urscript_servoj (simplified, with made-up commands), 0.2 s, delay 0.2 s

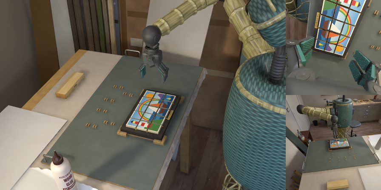R joints 125 55 62 125 -73 -81 -27, 584 -217 1140, 0 0 -100, 100 1 0, 100. Torso joints 715. Base. Camera 86 961 2073, 34 -70 -63, -92 -38 -8
servoj([2.1900, 0.9598, 1.0849, 2.1881, -1.2710, -1.4109, -0.4641])
rq_move(27)
set_torso([0.715])
set_base([0.000, 0.000, 0.0000])

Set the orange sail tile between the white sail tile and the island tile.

halt
